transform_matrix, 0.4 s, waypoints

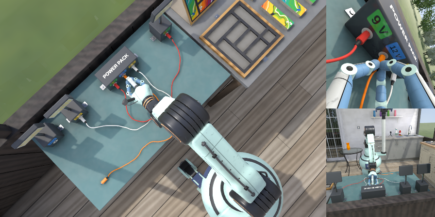R 597 20 865, 90 -5 -43, 16 -88 45, 1, tips 0 -10 145, 5 3 144, -9 6 146. Base. Camera 292 104 1914, 10 -10 -99, -69 -73 0
matrix: 0.396 0.163 0.904 0.597 0.472 -0.880 -0.048 0.020 0.787 0.446 -0.425 0.865; gripper: 0.001; thumb: 0.000 -0.010 0.145; index: 0.005 0.003 0.144; middle: -0.009 0.006 0.146
base: 0.000 0.000 0.000

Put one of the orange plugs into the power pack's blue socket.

matrix: 0.338 0.130 0.932 0.609 0.476 -0.878 -0.050 0.020 0.812 0.461 -0.359 0.865; gripper: 0.000; thumb: 0.000 -0.006 0.144; index: 0.003 0.002 0.143; middle: -0.003 0.001 0.142
